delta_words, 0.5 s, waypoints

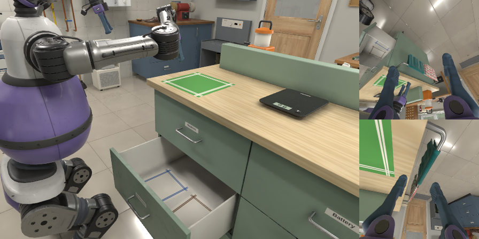R -9 265 1162, 25 93 28, -68 -4 73, 55. L -365 164 1273, 34 94 6, -19 0 98, 100. Camera 1222, 1 47 88, 100 -3 0

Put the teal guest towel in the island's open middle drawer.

R left 30 up 16 away 40 tipaway 2 cw 4 tipright 6 L tipaway 0
